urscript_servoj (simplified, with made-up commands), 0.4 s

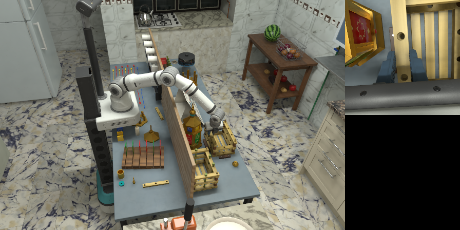R joints 37 60 68 17 63 48, 606 -340 123, 2 31 -95, 100 -7 0, 21. Torso joints 600. Base. Camera 11 -1532 1369, 20 74 -64, 97 -26 0
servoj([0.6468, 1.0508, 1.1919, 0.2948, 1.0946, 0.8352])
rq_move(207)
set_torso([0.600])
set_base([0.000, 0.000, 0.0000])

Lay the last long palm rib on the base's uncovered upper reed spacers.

servoj([0.6472, 1.0494, 1.1954, 0.2949, 1.0928, 0.8344])
rq_move(174)
set_base([0.000, 0.000, 0.0002])
